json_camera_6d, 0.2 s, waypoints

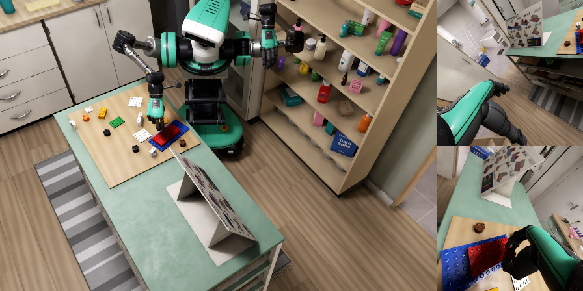R -268 -98 1772, -1 63 77, 3 77 -63, 26, tips 15 26 124, 23 66 125, 5 67 125, -10 43 56, -22 42 51. L 214 -414 1798, -1 63 77, -7 -77 63, 96, tips 15 12 123, 21 -106 124, 4 -106 125, -13 -107 122, -28 -104 102. Base. Camera 1412, 1 -63 -78
{"right": {"position": [-0.268, -0.098, 1.772], "rotation": [1.000, -0.011, 0.028, 0.026, 0.774, -0.632], "gripper": 0.026, "thumb": [0.015, 0.026, 0.124], "index": [0.023, 0.066, 0.125], "middle": [0.005, 0.067, 0.125], "ring": [-0.010, 0.043, 0.056], "little": [-0.022, 0.042, 0.051]}, "left": {"position": [0.214, -0.414, 1.798], "rotation": [-0.997, 0.049, -0.053, -0.071, -0.771, 0.633], "gripper": 0.096, "thumb": [0.015, 0.012, 0.123], "index": [0.021, -0.106, 0.124], "middle": [0.004, -0.106, 0.125], "ring": [-0.013, -0.107, 0.122], "little": [-0.028, -0.104, 0.102]}, "base": [0.000, 0.000, 0.000]}

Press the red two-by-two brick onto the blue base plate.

{"right": {"position": [-0.243, -0.114, 1.785], "rotation": [0.956, -0.217, 0.195, 0.292, 0.745, -0.600], "gripper": 0.011, "thumb": [0.018, 0.056, 0.113], "index": [0.021, 0.050, 0.120], "middle": [0.006, 0.051, 0.119], "ring": [-0.011, 0.043, 0.056], "little": [-0.021, 0.041, 0.051]}, "left": {"position": [0.214, -0.414, 1.798], "rotation": [-0.997, 0.048, -0.054, -0.072, -0.772, 0.632], "gripper": 0.096, "thumb": [0.015, 0.012, 0.123], "index": [0.021, -0.106, 0.124], "middle": [0.004, -0.106, 0.125], "ring": [-0.013, -0.107, 0.122], "little": [-0.028, -0.104, 0.102]}, "base": [0.000, 0.000, 0.000]}
